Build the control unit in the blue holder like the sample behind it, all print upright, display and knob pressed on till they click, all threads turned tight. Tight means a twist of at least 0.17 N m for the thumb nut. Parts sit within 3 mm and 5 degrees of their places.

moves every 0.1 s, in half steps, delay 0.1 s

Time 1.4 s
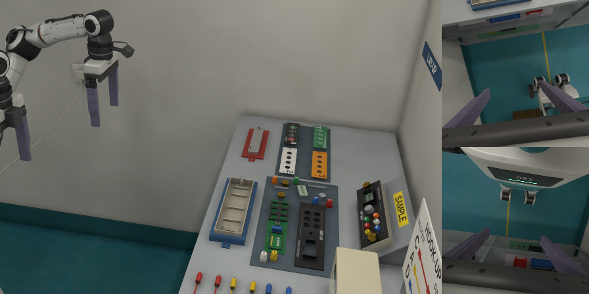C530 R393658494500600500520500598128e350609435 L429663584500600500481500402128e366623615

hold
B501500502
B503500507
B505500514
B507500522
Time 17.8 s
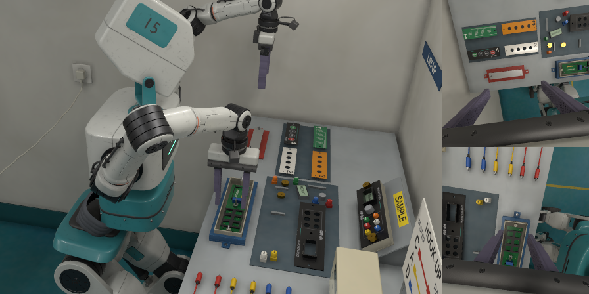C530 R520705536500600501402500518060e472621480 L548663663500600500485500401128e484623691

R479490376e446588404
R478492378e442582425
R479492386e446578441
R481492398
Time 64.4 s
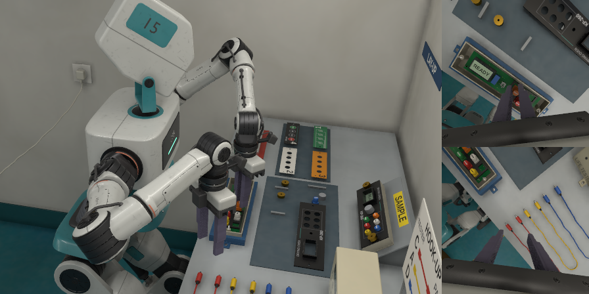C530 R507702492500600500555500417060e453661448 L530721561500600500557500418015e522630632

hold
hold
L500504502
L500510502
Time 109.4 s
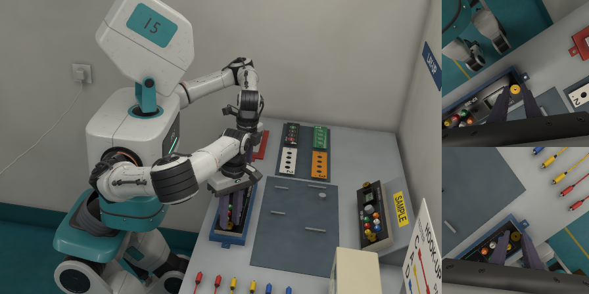C530 R521722538500600500423500437029e488642471 L532721600500600500548500588029e530660675

R500500500500392500500 L500500500500390500500
R500500500500390500500 L500500500500392500500e492478499
R500502500500390500500 L500500498502392498500
R500500500500392500500 L500500500502390500500
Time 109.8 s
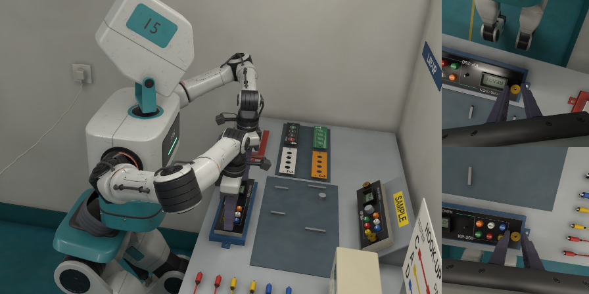C530 R521722538500600500495500400029e490647469 L532721600500600500467500594029e529656675

R498500500500392500500e505518495 L498500500500390500500e492480501
R500500500500390500500 L500500500500390500500
R500500500500390500500 L500498500500392500500e492478499
R500500500500390500500 L500500500500392500500
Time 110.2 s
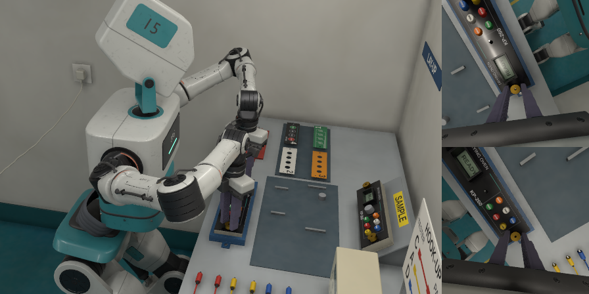C530 R521722538500600500570500429029e491652468 L532721600500600500408500539029e527651675

R500500500500390500500 L500500500500392500500e489476498
R500500500500392500500e504514497 L500500500500390500500
R500500500500392500500 L500498500500390500500
R500500500500390500500 L500500500500392500500
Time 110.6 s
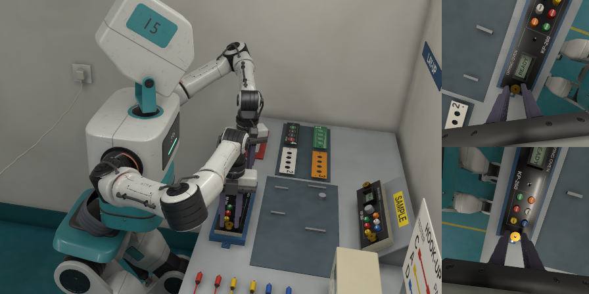C530 R521722537500600500600500504029e493656468 L532721600500600500409500458029e525646675

R500502500500390500500 L500500500500392500500e489474494
R500500500500392500500 L500500500500390500500
R500500500500392500500e504512501 L500500500500390500500
R500500500498390500500 L500500500500392500500e484472491
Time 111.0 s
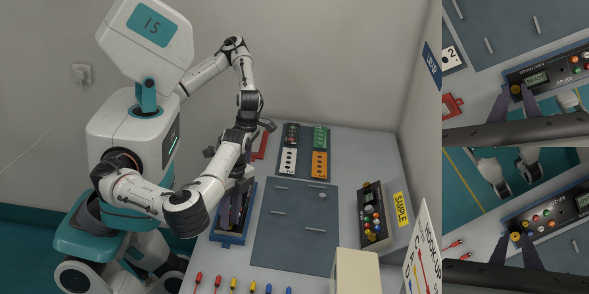C530 R521722537500600500564500577029e494660467 L532721600500600500470500405029e523641674

R500500500498390500500 L500498500500392500500
R500500500500390500500 L500498500500390500500
R500500500500390500500 L500502500500390500500e483470487
R500500500500392500500 L500502500500392500500
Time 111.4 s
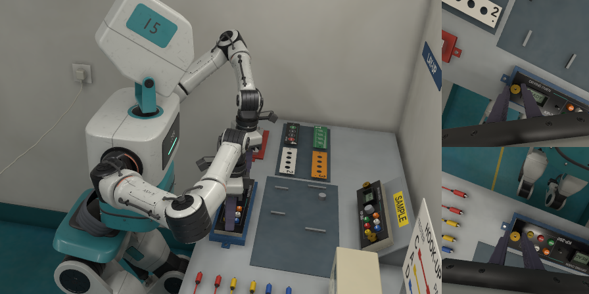C530 R521722537500600500486500599029e495664467 L532721600500600500550500414029e520635672

R500502500500392500500e505510503 L500500500500392500500
R500504500500398500500 L500502500500398500500
R500502500500436500500 L500502500500436500500
R500500500 Le493488493
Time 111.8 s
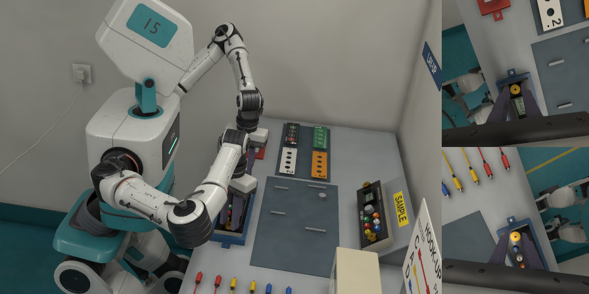C530 R521722537500600500419500558029e496667467 L532722600500600500597500477029e516629669

hold
hold
hold
hold
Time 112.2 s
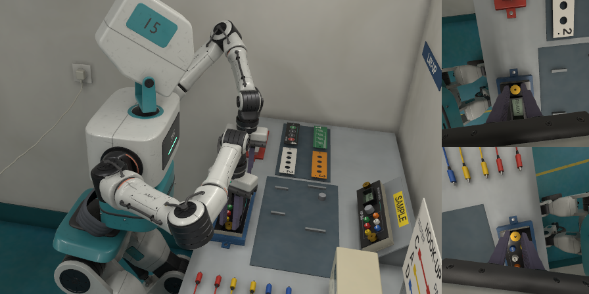C530 R521722538500600500414500550029e496667467 L532722600500600500599500486029e515627668

hold
R500502500
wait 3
R500500500500498500493 L500500500500500500493
hold
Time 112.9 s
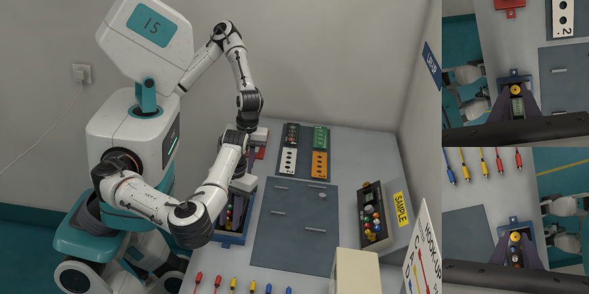C530 R521722538500600500414500550029e497667467 L532722600500600500599500486029e515627668

hold
hold
hold
L500500500500500500497
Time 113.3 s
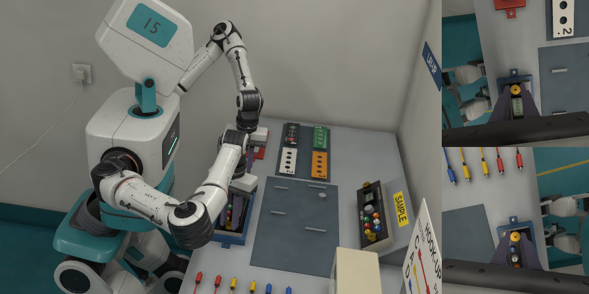C530 R521722538500600500413500550024e497667467 L532722600500600500599501486024e515627668

R500500500500528500497 L500500500500526500500
R500500500500576500500 L500500500500574500500
R500500500500606500500e493482497 L500500500500606500500
R500500500500616500500 L500500500500616500500
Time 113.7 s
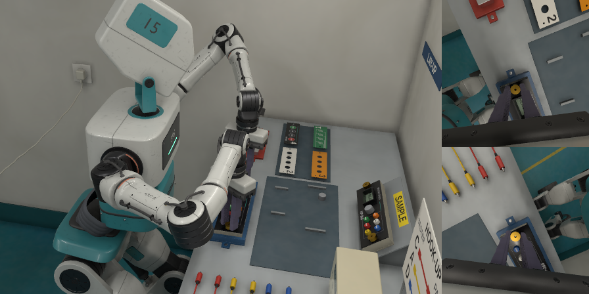C530 R521722537500600500437500578024e496667467 L532722600500600500587500451024e516630669

R500500500500618500500 L500500498500618500500e517530513
R500500500500618500500 L500500500498618500500
R500500500500618500500e494482499 L500498500498618502500
R500500500500618500500 L500500498500618502500
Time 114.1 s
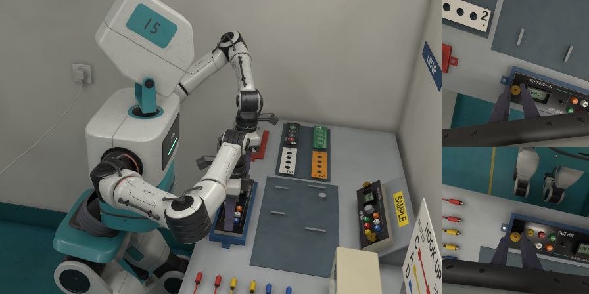C530 R521723537500600500522500598024e495663467 L532722600500600500516500401023e521637673

R500500500500618500500 L500500500500618500500e513524504
R500500500500618500500e492478499 L500500500500618500500
R500500500500618500500 L500500500500618500500
R500500500500618500500 L500500500500616500500
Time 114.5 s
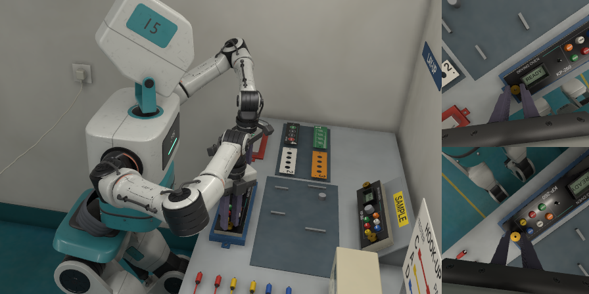C530 R521723537500600500590500544024e494659467 L532722600500600500433500426023e524643674

R500500500500618500500e492480501 L500500500500616500500e509522504
R500500500500618500500 L500500500500618500500
R500500500500618500500 L500500500500618500500e509520502
R500500500500616500500 L500500500500618500500
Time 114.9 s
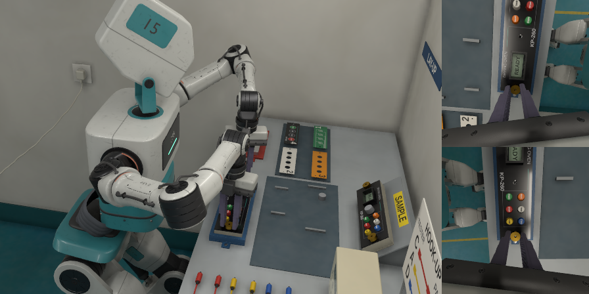C530 R521723537500600500590500457024e492655468 L532722600500600500400500505023e526649675

R500498500500616500500 L500500500500618500500
R500498500500618500500e491474506 L500500500500618500500e507520503
R500498500500618500500 L500500500500618500500
R500498500500618500500 L502500500500618500500e506518501
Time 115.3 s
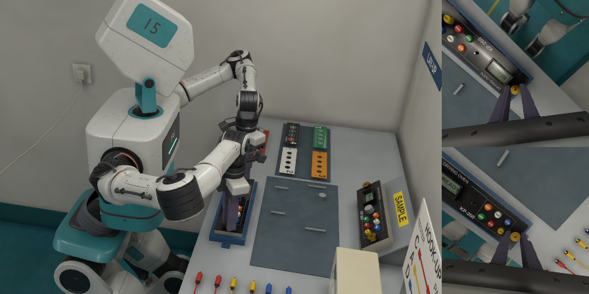C530 R520723538500600500523500403024e491650469 L532722600500600500442500582023e528654675

R500498500500618500500 L502500500500618500500
R500498500498618500500 L502500500500618500500
R500498500498618500500e492470512 L502500500500616500500e506516501
R500498500500618500500 L502500500498616500500
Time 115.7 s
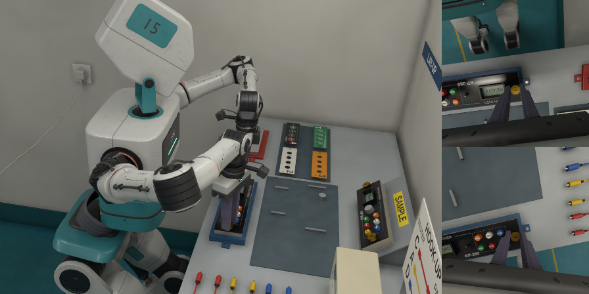C530 R520723538500600500438500421024e489646470 L532722601500600501528499596023e530659675

R500498498500618500500 L502500498498618500500
R500498498500618500500e488470512 L502500498500618500500e506514497
R500498500500590500500 L502500498500592500500
R500498500500542500500 L502500498500544500500
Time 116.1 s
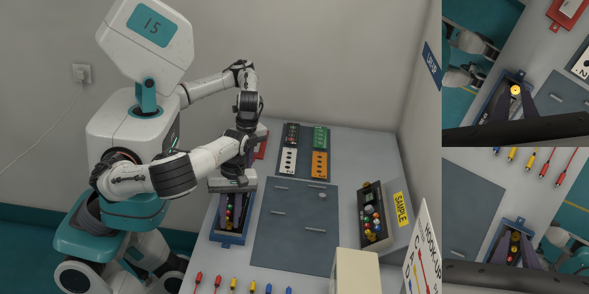C530 R521723537500600500400500497024e487639472 L532722601500600501591500541023e531663675

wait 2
R500498500500500500500
hold
R500498500500500500504 L500498498498498500506
R500496498
R500496498500476500500 L500496498500474498500
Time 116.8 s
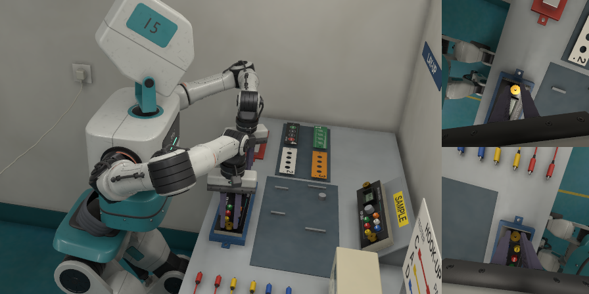C530 R521723537500600500400500507024e486638473 L532722601500600501595500531023e531663675

R500498500500430500500 L500496498500430498500
R500500500498400500500 L500498498500400500500e494480501
R500500500498392500500 L500500500500392500500
R500500500500392500500e506522491 L500500500500392500500
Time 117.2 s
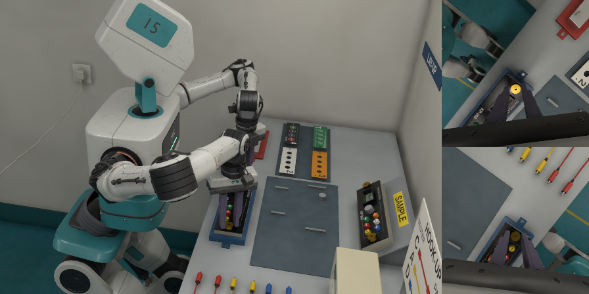C530 R521722537500600500407500463028e487641471 L532721600500600500572500569029e531661675

R500502498500392500500 L500500500500392500500
R500500500500390500500 L500500500500390500500e492478501
R500500500500390500500 L500500500500390500500
R500500500500390500500 L500500500500390500500
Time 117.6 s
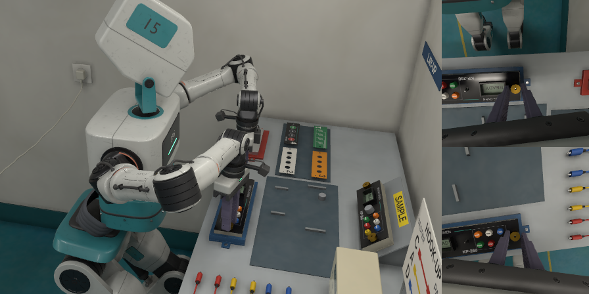C530 R520722537500600500465500406028e489646470 L532721600500600500497500600029e530657675

R500500500500390500500e505516495 L500500500500392500500e492480499
R500500500500392500500 L500500500500392500500
R500500500500392500500 L498500500502390500500
R500502500500390500500 L500500500500390500500e491476498
